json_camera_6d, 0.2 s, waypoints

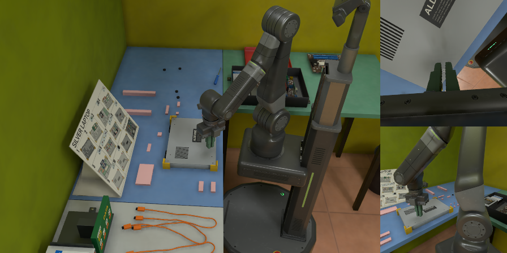R 83 75 1592, 0 76 65, 84 -35 41, 6. Base. Camera 1151, 0 -76 -65
{"arm": {"position": [0.083, 0.075, 1.592], "rotation": [-0.539, -0.552, 0.637, 0.842, -0.352, 0.408], "gripper": 0.006}, "base": [0.000, 0.000, 0.000]}

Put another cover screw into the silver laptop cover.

{"arm": {"position": [0.088, 0.106, 1.556], "rotation": [-0.624, -0.507, 0.594, 0.781, -0.404, 0.475], "gripper": 0.008}, "base": [0.000, 0.000, 0.000]}
